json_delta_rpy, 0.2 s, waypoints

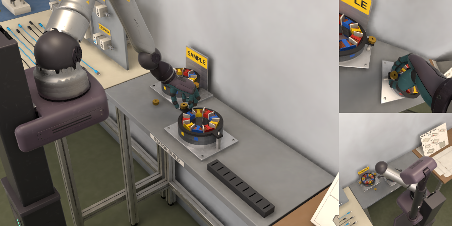R 491 40 936, 0 0 -100, 90 -44 0, 33, tips 15 22 124, 24 71 125, 6 70 126, -10 40 63, -21 39 57. Base. Camera -268 -969 1806, 46 67 -58, 81 -58 -2

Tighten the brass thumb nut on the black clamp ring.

{"arm": {"position": {"x": 0.2, "y": -1.0, "z": -0.8}, "rotation": {"roll": 0.0, "pitch": 0.1, "yaw": 15.5}, "thumb": {"thumb_x": -0.2, "thumb_y": 0.0, "thumb_z": 0.0}, "index": {"index_x": 0.0, "index_y": 0.1, "index_z": 0.0}, "middle": {"middle_x": -0.5, "middle_y": 0.9, "middle_z": 0.0}, "ring": {"ring_x": 0.0, "ring_y": 0.0, "ring_z": 2.0}, "little": {"little_x": 0.5, "little_y": -0.2, "little_z": 2.2}}, "base": {"forward": 0.0, "left": 0.1, "turn_left": 0.0}}
